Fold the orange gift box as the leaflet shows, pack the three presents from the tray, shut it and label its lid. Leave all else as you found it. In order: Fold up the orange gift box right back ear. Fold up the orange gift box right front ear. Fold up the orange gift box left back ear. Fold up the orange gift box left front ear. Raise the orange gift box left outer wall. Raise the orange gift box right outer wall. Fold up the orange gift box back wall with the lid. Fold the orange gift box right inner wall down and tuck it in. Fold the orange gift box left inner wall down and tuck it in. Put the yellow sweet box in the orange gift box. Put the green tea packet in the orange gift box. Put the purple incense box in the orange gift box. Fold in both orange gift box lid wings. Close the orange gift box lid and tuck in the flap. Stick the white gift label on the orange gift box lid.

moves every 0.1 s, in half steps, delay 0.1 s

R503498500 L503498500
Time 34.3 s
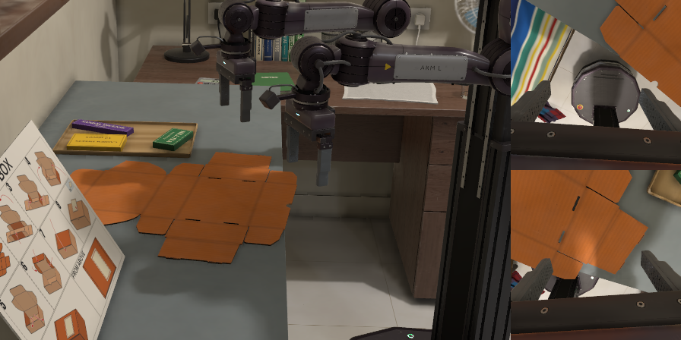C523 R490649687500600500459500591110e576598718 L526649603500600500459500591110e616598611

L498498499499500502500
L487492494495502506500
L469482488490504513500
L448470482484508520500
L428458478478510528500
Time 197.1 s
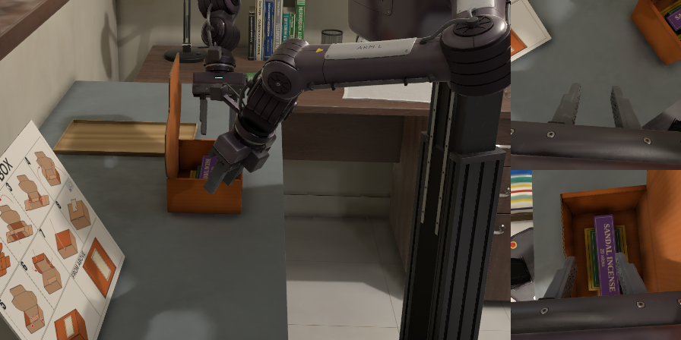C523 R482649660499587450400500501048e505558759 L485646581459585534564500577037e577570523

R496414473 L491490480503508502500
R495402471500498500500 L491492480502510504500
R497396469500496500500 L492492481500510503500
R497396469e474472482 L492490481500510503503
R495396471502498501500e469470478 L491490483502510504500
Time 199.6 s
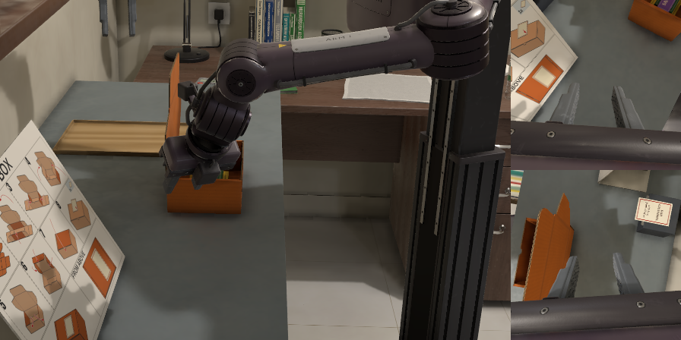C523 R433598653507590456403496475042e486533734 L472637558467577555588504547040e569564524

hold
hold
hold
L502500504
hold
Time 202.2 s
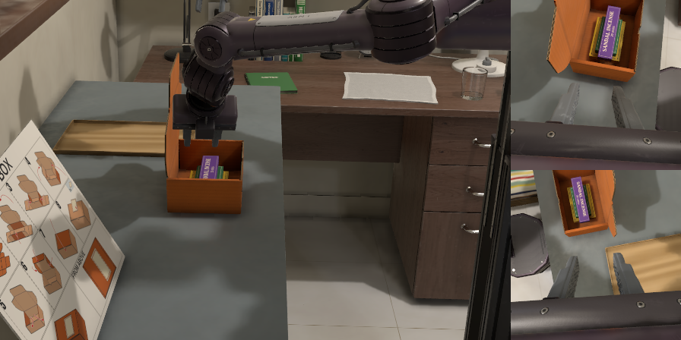C523 R475598712490590457401495512042e554533768 L477637609490577563599504512040e555565542

hold
R500500500 L500500500
R503492500e494494495 L503492500e495494503
R504476501e495478496 L504476501e495480503
R506460499e494464495 L504460501e493466505
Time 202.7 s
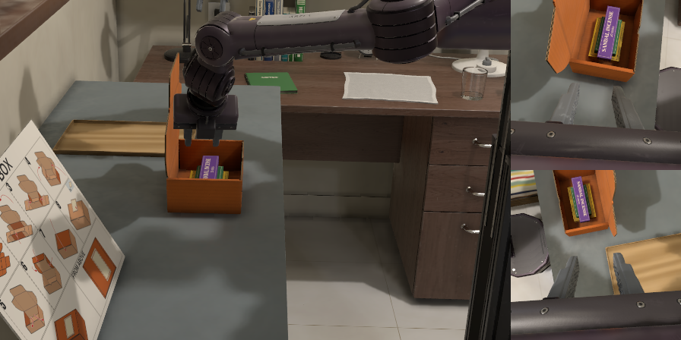C523 R475597712491590457401496512042e554531768 L477636609490577563599504512040e555563542

R506456499e492460494 L504456501e492460507
R504466501e492464494 L503466500e492466507
R502482501e492478494 L502480501e492480507
R500494500 L502494501
hold
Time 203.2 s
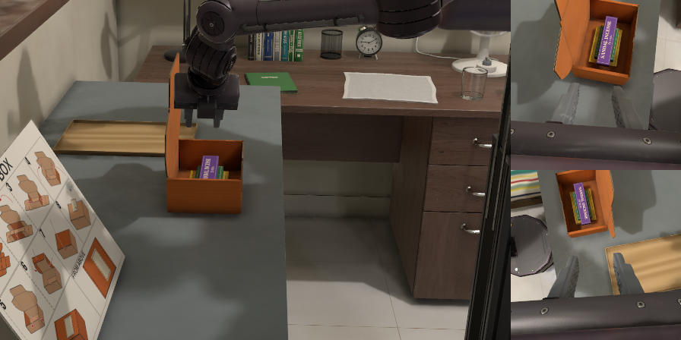C523 R476588712490590457401495512042e554524768 L477627610490577563599504512040e555555543

hold
hold
R504500498 L502496497
R498516496 L501498486502502501500
R490534490502498501500 L498500473502504501500
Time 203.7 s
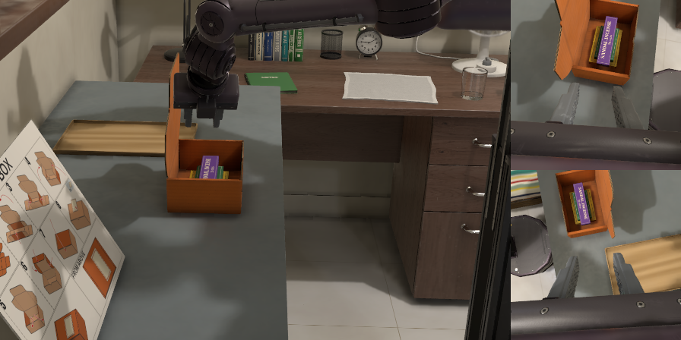C523 R475589712490590457401495512042e553524768 L477627609490577563599504511040e555555542

R484554485502496501500 L494496462502508501500
R478566480502494501500 L490488461503510502500
R477572481502494501500 L487480469503508502500
R477572481502494501500 L482478483502508501500
R479572481502494501500 L477488507500508503500
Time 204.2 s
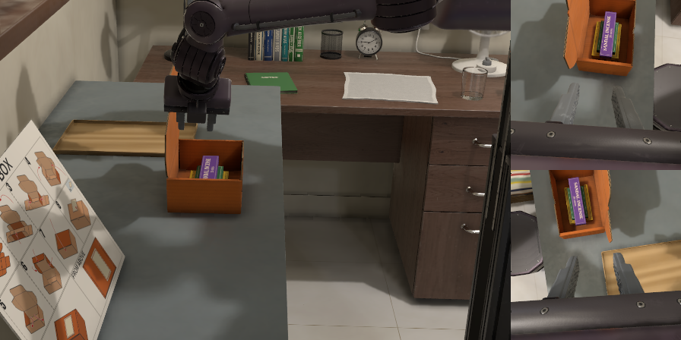C523 R469606707492590458400495508042e545531761 L473625600493575566600505505040e551552545

R479572481503494502500 L466504529500506503500
R478572483503496502500 L459522549502504501500
R477568481502496501500 L456532562500504500500
R481556485502496501500e471524453 L465534557
R489540488 L474524543
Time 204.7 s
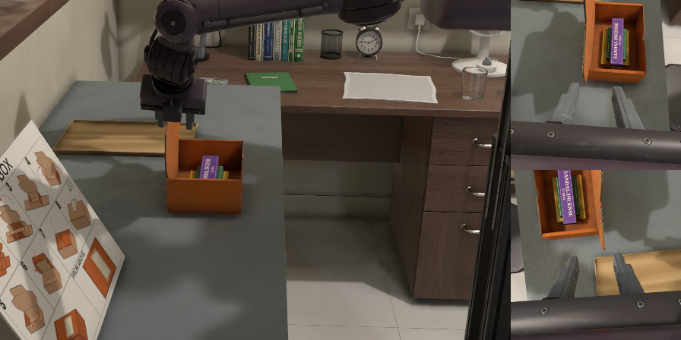C523 R462626702494591459400494502042e537539751 L462629611496574567600506499040e538555560

R498518493500498503500 L491512521500500503500
R504504498
hold
hold
R503498500
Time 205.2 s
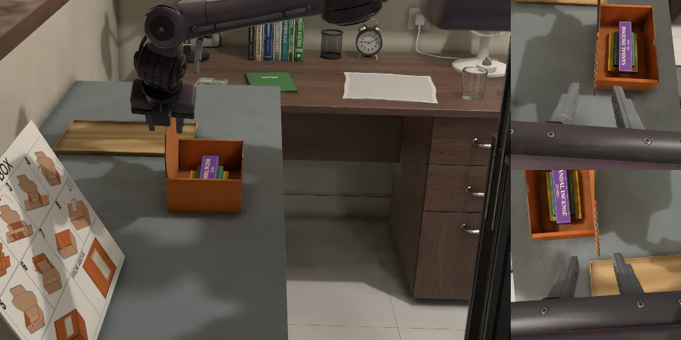C523 R461630701493591459400493501042e536541749 L460632614495574567600507499040e537556563

hold
L503498502
L505498504
hold
hold
